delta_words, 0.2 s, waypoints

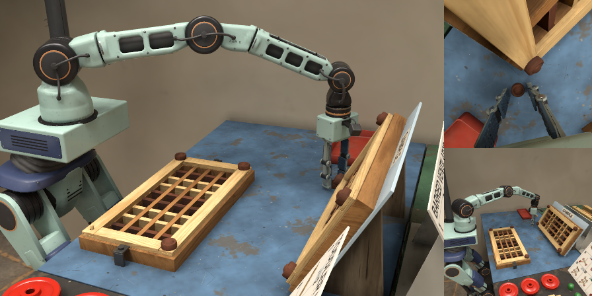R 282 632 1289, 0 100 0, -81 0 -58, 44. Base. Camera 658, -1 38 92, 100 3 0

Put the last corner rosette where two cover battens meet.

R right 0 close 40 B500500500
